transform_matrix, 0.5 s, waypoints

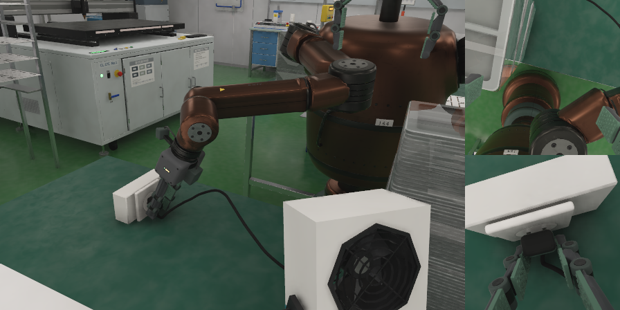R 650 -371 797, -1 -44 -90, -100 2 0, 35. L 508 42 1181, 0 0 -100, 0 -100 0, 138. Camera 1225 113 1269, -81 -41 -41, -46 88 3
right matrix: -0.013 -1.000 -0.011 0.650 -0.897 0.016 -0.441 -0.371 0.441 0.004 -0.897 0.797; gripper: 0.035
left matrix: 1.000 0.000 0.001 0.508 0.000 -1.000 -0.004 0.042 0.001 0.004 -1.000 1.181; gripper: 0.138

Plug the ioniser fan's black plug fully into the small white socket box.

right matrix: -0.001 -1.000 -0.014 0.649 -0.887 0.007 -0.462 -0.404 0.462 0.012 -0.887 0.784; gripper: 0.000
left matrix: 1.000 -0.001 0.000 0.510 -0.001 -1.000 0.000 0.039 0.000 0.000 -1.000 1.181
